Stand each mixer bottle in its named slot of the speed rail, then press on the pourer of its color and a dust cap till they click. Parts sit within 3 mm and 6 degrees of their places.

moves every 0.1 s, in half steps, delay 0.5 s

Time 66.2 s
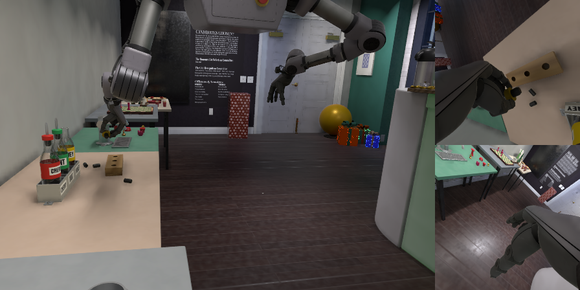C515 R573542629500600500466500594096t515488623i526605624m505606625r484606622l460602603e640473551 L385568561428569506448453429019t514470624i522431626m505439624r488457556l472460551e437516472

L463470442526468543500
L468480454528474547500
L472492463529482551500
L475500475529486549500
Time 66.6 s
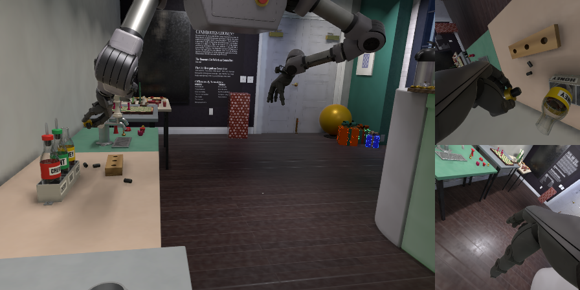C515 R573542629500600500466500594096t515488623i526605624m505606625r484606622l460602603e640473551 L374558549415552496478456413019t514470624i522431626m505439624r488457556l472460551e434506457

L477506481529490549500
L481512489522494539500
L490526493513498525500
L496528498507500512500
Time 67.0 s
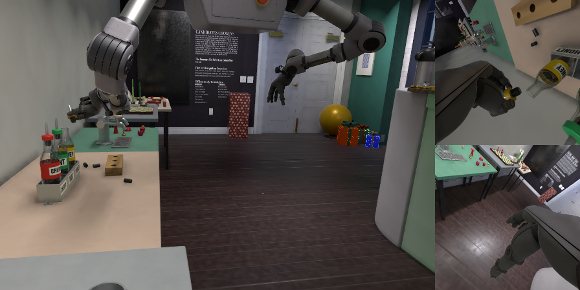C515 R573542629500600500466500594096t515488623i526605624m505606625r484606622l460602603e640473551 L367551538404525486507472404019t514470624i522431626m505439624r488457556l472460551e433501451

hold
hold
hold
L500502498508500500500t509460479i497531487m500513494
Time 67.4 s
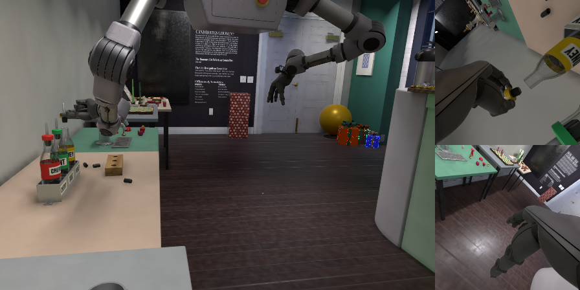C515 R573542629500600500466500594096t515488623i526605624m505606625r484606622l460602603e640473551 L363553535402501483517491402019t514470624i522431626m505439624r488457556l472460551e434505456

L500504496518500499500
L500508496524500499500
L500512496522500501500
L502520498514500501500
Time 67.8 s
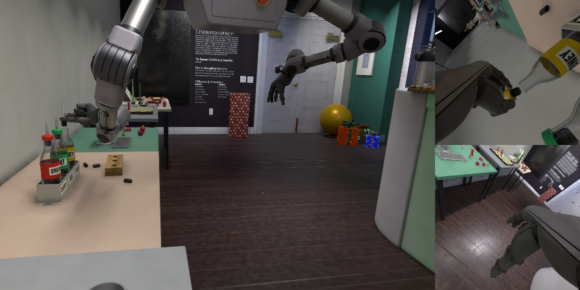C515 R573542629500600500466500594096t515488623i526605624m505606625r484606622l460602603e640473551 L363555536401500483517492402019t514470624i522431626m505439624r488457556l472460551e434506457

L502526498506500500500t507459479m500511495
L504526500
L504522500
L504518498
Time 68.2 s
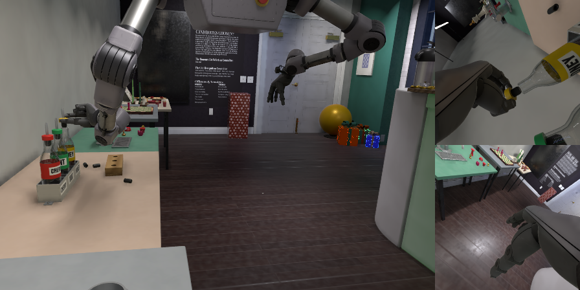C515 R573542629500600500466500594096t515488623i526605624m505606625r484606622l460602603e639473551 L363557535401502483517508402019t516470624i522431626m505440623r488457556l472460551e434507458

L504518496
L506524494
L508528494t506459478i498527490m500516491
hold
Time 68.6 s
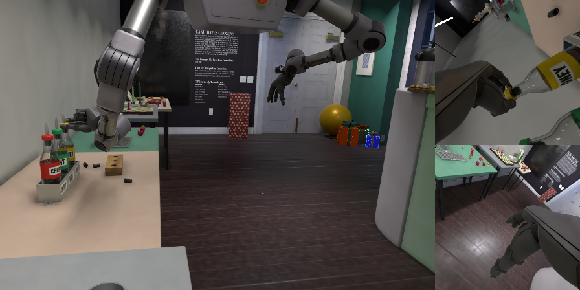C515 R573542629500600500466500594096t515488623i526605624m505606625r484606622l460602603e640473551 L364561535401502483517509402019t515470624i522431626m505440624r488457556l472460551e436509460

hold
hold
L506510496t503478492i499514496m500509496
L502498498t500501500i500501500m500501500
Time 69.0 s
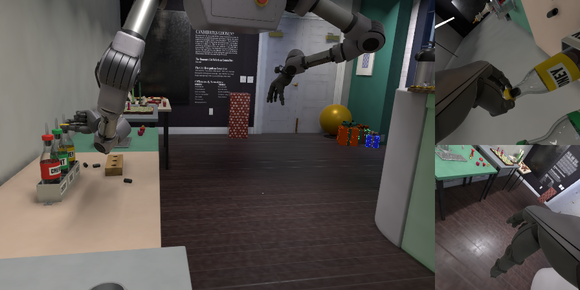C515 R573543629500600500466500594096t515488623i526605624m505606625r484606622l460602603e639473550 L364562535401500484516511402019t513469624i522431626m505439624r488457556l472460551e436510462

L502498498i500499500m500499500
L500498500
Lt500499500m500498500
L500500500t500500499i500499500
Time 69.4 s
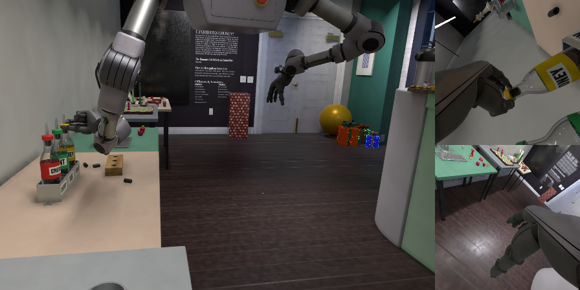C515 R573543629500600500466500594096t515488623i526605624m505606625r484606622l460602603e639473550 L364562535401501483517511402020t513469624i522430626m505439624r488457556l472460551e436510461

Lt500504500i500496500m500494501
Lt501510500i501493499m500488501r500502505l500501504
Lt501507501i500496499m500487501r500503506l501502505
L510498501t501503501i500499500m500494501r500502506l501502506
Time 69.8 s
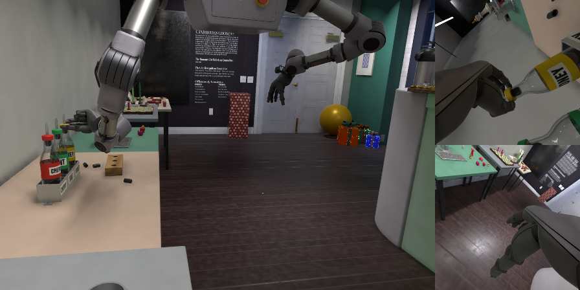C515 R573542629500600500466500594096t515488623i526605624m505606625r484606622l460602603e640473551 L364562535401503483517509402024t513472624i523428626m505438624r488457556l472460551e436509460

L526498505t501502500i500499500m500498500r500501505l500501504
L547500514504498494500i500499500r500500504l500500503
L561506527507496482500i500501500r500500503l500500502
L554516537512492467500t500501500i500502500
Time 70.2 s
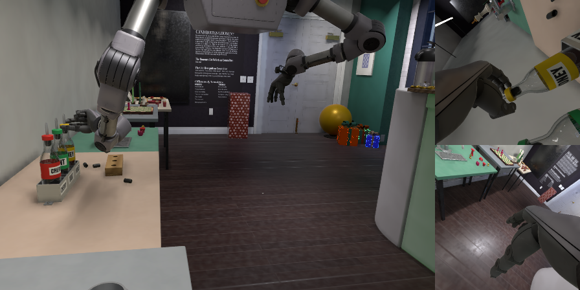C515 R573542629500600500466500594096t515488623i526605624m505606625r484606622l460602603e640473551 L364562535401503483517509402041t514480624i523423625m505425625r489460561l473462555e436509460

L532526540518490455500i500503500
L512530543521490451500
L502532544521490447500
L498532542521490447500
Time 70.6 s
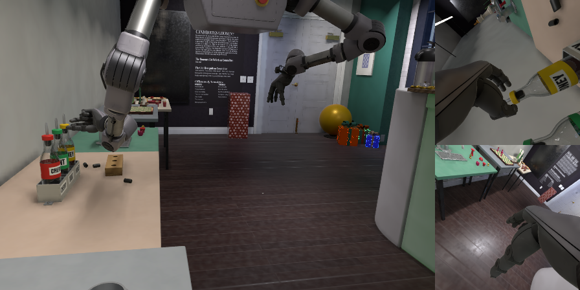C515 R574542629500600500466500594096t515488623i526605624m505606625r484606622l460602603e639473551 L374563538402512481520510403042t515481624i523423626m505425625r489460565l473462559e443511460

L496534540521490449500
L494534540521490449500
L494536540521488447500
L492536540521488447500
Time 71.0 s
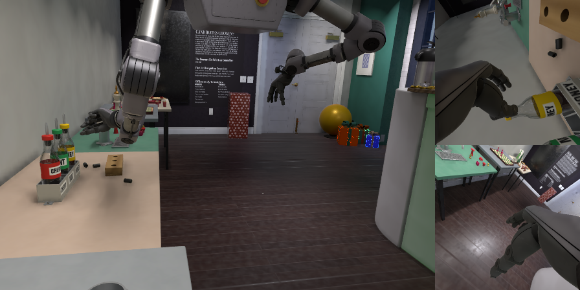C515 R573542629500600500466500594096t515488623i526605624m505606625r484606622l460602603e640473551 L377570547415548479532515406041t515481624i523425625m505425625r489460566l473462559e449515465

L492538538521490449500
L492540538523490447500
L492546538521488447500
L492554536521488447500
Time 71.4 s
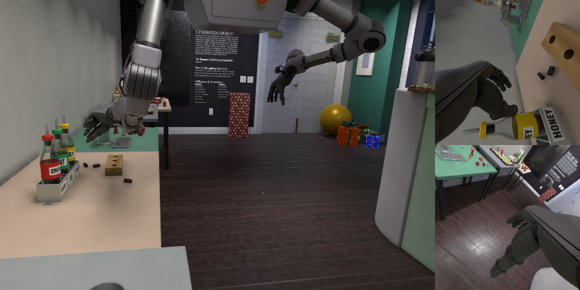C515 R573542629500600500466500594096t515488623i526605624m505606625r484606622l460602603e640473551 L377578555436575482543515411041t515481624i523425625m505425625r489460566l473462559e448518472

L494560534519490451500
L495558526516492461500
L497546518511494475500
L500532508
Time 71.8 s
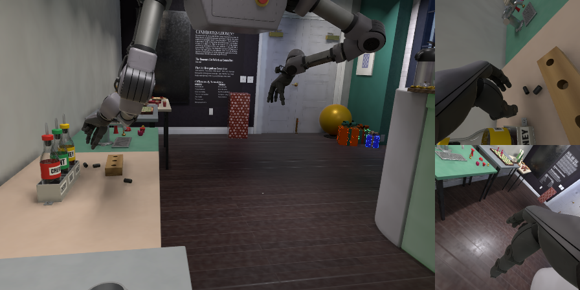C515 R573542629500600500466500594096t515488623i526605624m505606625r484606622l460602603e640473551 L376589564474596493556509417041t515481624i523425625m505425625r489460566l473462559e441519479

hold
hold
L500500500500500500500
hold
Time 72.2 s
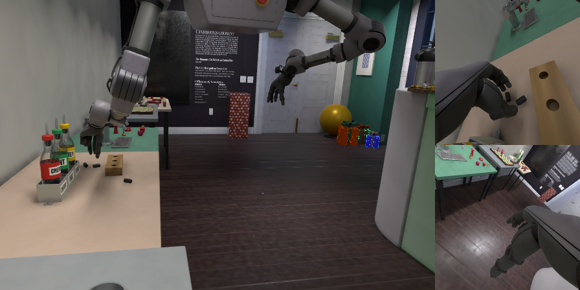C515 R573542629500600500466500594096t515488623i526605624m505606625r484606622l460602603e640473551 L376599569498600502561503421041t515481624i523425625m505425625r489460566l473462559e434520487

L500500500i500501500
L500506500t500497500i500504500m500503500
L500518500t500496500i499505500m500506500
L500530500t500496500i499505500m500504500
L500536498t500496500i499505500m500504500
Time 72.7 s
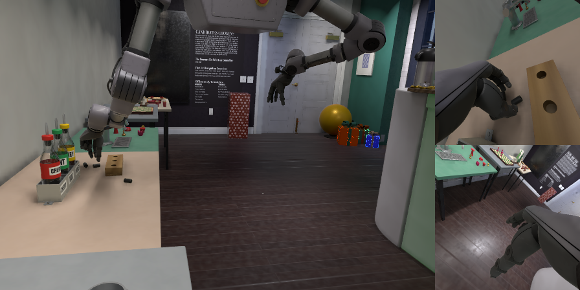C515 R573542629500600500466500594096t515488623i526605624m505606625r484606622l460602603e639473551 L376600569498600502561503421041t515481624i523425625m505425625r489460566l473462559e434521488

L500534500t500496500i500504500m500504500
L500526500
L500514500t500496500
Lt501492498i500505498m500503499r500500499l500500499
Lt502481495i499510497m500507497r500500497l500500497
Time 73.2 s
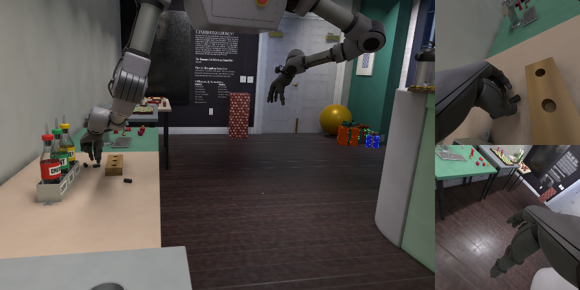C515 R574542629500600500466500594096t515488623i526605624m505606625r484606622l460602603e639473551 L376606569498600502561503421031t515477624i522431626m505430625r489460566l473462559e435522491

Lt502475492i499512496m500511496
Lt501484495i499509498m500507498r500500497l500500498
L500502500t500495499i500505499m500503500r500500497l500500498
L500504500t501500500i500503500m500500501l500500498
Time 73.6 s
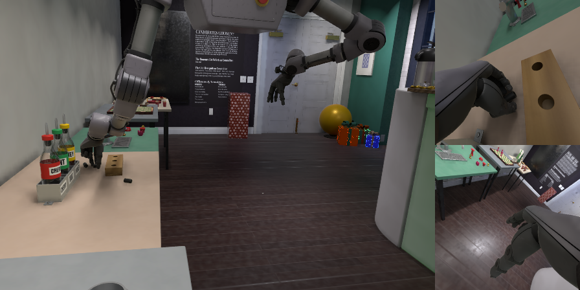C515 R573542629500600500466500594096t515488623i526605624m505606625r484606622l460602603e639473551 L376609570498600502561503421026t515475624i522434625m505434625r489460566l473462559e435522493

L500500500t500503501i500501500m500499501r500500497l500500498
L502500498t500503501l500499498
Lt500500501i500503500m500501500r500499498
Lt500499500r500498499l500499499
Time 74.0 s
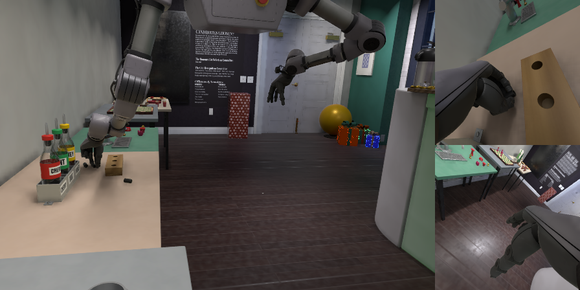C515 R573542629500600500466500594096t515488623i526605624m505606625r484606622l460602603e639473551 L376609569498600502561503421011t515464622i522439624m505438623r489460562l473462556e435522494

hold
Lt500498500m500502500
Lt500496499i500503499r500500501l500500501
Lt501487496i499508498m500506498
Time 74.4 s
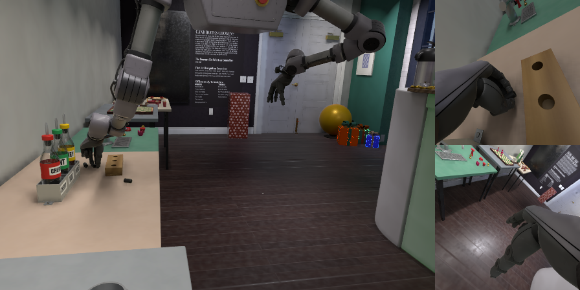C515 R573542629500600500466500594096t515488623i526605624m505606625r484606622l460602603e640473551 L376609569498600502561503421014t515467623i522439625m505437625r489460559l473462554e435522493

Lt503477491i499513495m500511495
Lt503474489i499515494m500512494r500499499l500499499
Lt503474489i499516494m500512495r500499498l500499498
Lr500499498
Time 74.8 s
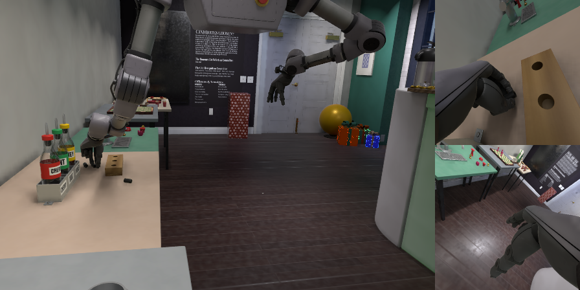C515 R573542629500600500466500594096t515488623i526605624m505606625r484606622l460602603e639473551 L376609569498600502561503421013t515467623i522440625m505438625r488458558l473461553e435522493

Lr500500498l500500498
Lt504474489r500500499
hold
hold
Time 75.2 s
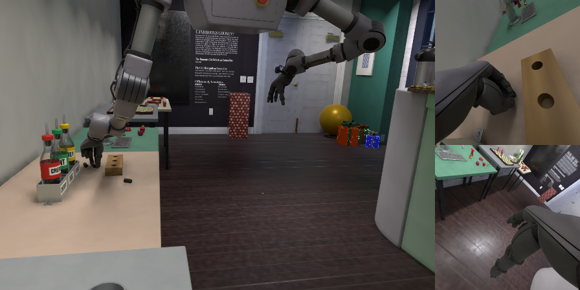C515 R573542629500600500466500594096t515488623i526605624m505606625r484606622l460602603e639473551 L376609569498600502561503421010t515465623i521441625m505440624r488457558l472460553e435522493

L500482498500500498500
L500462498500502500500
L500432492494502506500
L501412484489504515500
L500400470479506529500
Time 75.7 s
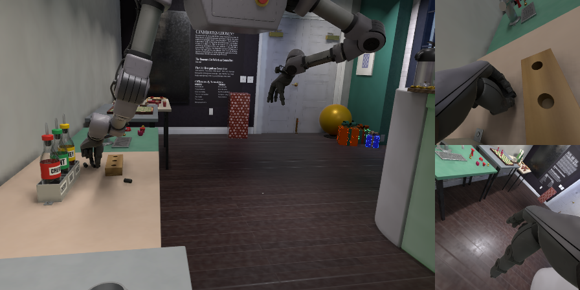C515 R573542629500600500466500594096t515488623i526605624m505606625r484606622l460602603e639473551 L376609569498600502561503421009t515465623i521441625m505440625r488457556l472460551e435522493

L500404454470510542500
L501410446466510546500
L501412440466510548500
L499418434466508548500
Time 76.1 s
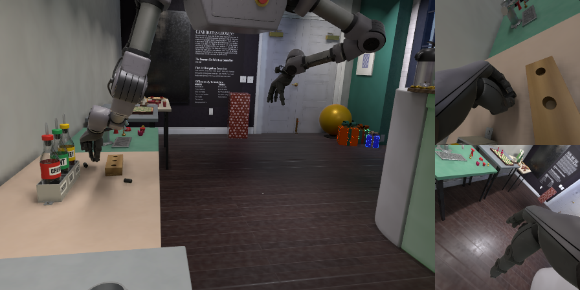C515 R573542629500600500466500594096t515488623i526605624m505606625r484606622l460602603e640473551 L376596568494600499560503420009t515465623i521441625m505440625r488457556l472460551e435520485

L500420428467508550500
L500426422467506550500
L498430420467506550500
L496436418467502552500i499517493m500511495
